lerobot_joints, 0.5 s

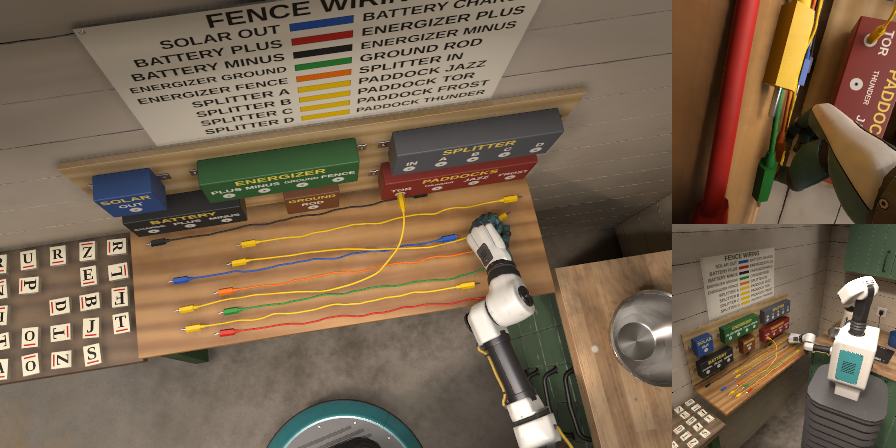R joints -4 39 87 -2 -22 -25, 493 -549 9, 45 -74 -50, 85 52 1, 16, tips 13 25 124, 15 68 125, 7 43 74, -10 41 66, -22 40 59. Torso joints 429. Base. Camera 288 -89 1293, 25 -10 -96, -37 -93 0
{"j1.pos": -4.4, "j2.pos": 38.5, "j3.pos": 86.8, "j4.pos": -2.3, "j5.pos": -22.0, "j6.pos": -25.3, "grip.pos": 17, "thumb_x.pos": 13.4, "thumb_y.pos": 24.9, "thumb_z.pos": 123.9, "index_x.pos": 14.6, "index_y.pos": 68.5, "index_z.pos": 125.0, "middle_x.pos": 6.7, "middle_y.pos": 43.2, "middle_z.pos": 73.6, "ring_x.pos": -9.7, "ring_y.pos": 40.6, "ring_z.pos": 65.7, "little_x.pos": -21.6, "little_y.pos": 39.5, "little_z.pos": 59.3, "t1.pos": 428.6, "forward.pos": 0.0, "left.pos": 0.0, "turn_left.pos": 0.0}

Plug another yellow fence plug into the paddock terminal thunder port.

{"j1.pos": -4.4, "j2.pos": 38.4, "j3.pos": 86.5, "j4.pos": -1.7, "j5.pos": -22.1, "j6.pos": -25.8, "grip.pos": 0, "thumb_x.pos": 16.7, "thumb_y.pos": 45.8, "thumb_z.pos": 118.7, "index_x.pos": 18.1, "index_y.pos": 48.5, "index_z.pos": 119.3, "middle_x.pos": 6.8, "middle_y.pos": 43.2, "middle_z.pos": 67.8, "ring_x.pos": -9.7, "ring_y.pos": 40.6, "ring_z.pos": 61.0, "little_x.pos": -20.9, "little_y.pos": 39.5, "little_z.pos": 54.8, "t1.pos": 428.4, "forward.pos": 0.0, "left.pos": 0.0, "turn_left.pos": 0.0}
